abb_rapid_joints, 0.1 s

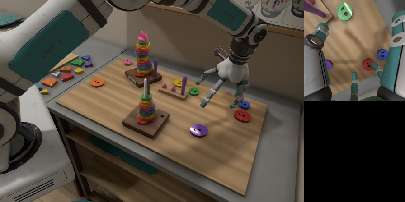R joints 7 48 70 6 63 55, 725 -55 94, 1 10 -100, 42 -90 -9, 126, tips 0 -99 141, 112 -36 129, 33 46 148, -34 47 148, -112 -36 129. Torso joints 677. Base. Camera 157 -409 570, 44 62 -65, 83 -56 3
MoveAbsJ [7.0,48.3,69.5,6.5,62.5,55.3], vmax, fine, tool0;
g_MoveTo 126.2;
Set_thumb [0.0,-99.0,140.7];
Set_index [111.8,-36.0,129.3];
Set_middle [33.3,45.7,147.7];
Set_ring [-33.9,46.7,147.8];
Set_little [-111.7,-36.4,129.3];
Set_torso [676.9];
Set_base [0.0,0.0,0.0];

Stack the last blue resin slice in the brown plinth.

MoveAbsJ [7.3,51.4,64.6,6.3,63.8,55.3], vmax, fine, tool0;
g_MoveTo 135.9;
Set_thumb [0.0,-108.0,135.7];
Set_index [111.9,-35.9,129.2];
Set_middle [35.3,49.7,146.7];
Set_ring [-35.9,49.7,146.8];
Set_little [-111.1,-35.7,129.2];
